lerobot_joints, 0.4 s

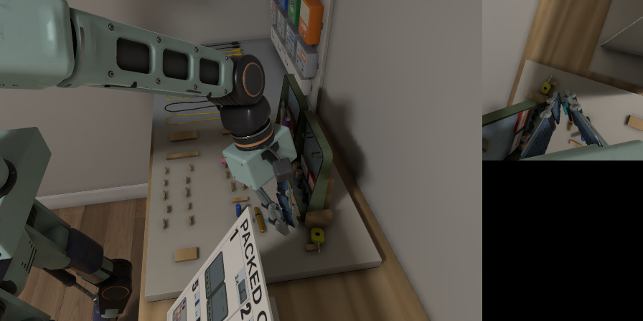R joints 54 53 65 109 100 -55 108, 567 -102 105, 26 -17 -95, -83 -54 -13, 11. Torso joints 409. Base. Camera 449 -481 618, 8 73 -68, 99 -15 -4
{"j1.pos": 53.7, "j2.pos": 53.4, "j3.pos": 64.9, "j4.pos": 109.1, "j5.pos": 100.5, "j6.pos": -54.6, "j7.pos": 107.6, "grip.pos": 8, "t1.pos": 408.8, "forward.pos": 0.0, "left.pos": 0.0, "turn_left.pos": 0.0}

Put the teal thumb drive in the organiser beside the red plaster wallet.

{"j1.pos": 50.4, "j2.pos": 47.7, "j3.pos": 60.5, "j4.pos": 125.5, "j5.pos": 65.5, "j6.pos": -51.4, "j7.pos": 128.0, "grip.pos": 6, "t1.pos": 407.9, "forward.pos": 0.0, "left.pos": -0.1, "turn_left.pos": 0.0}
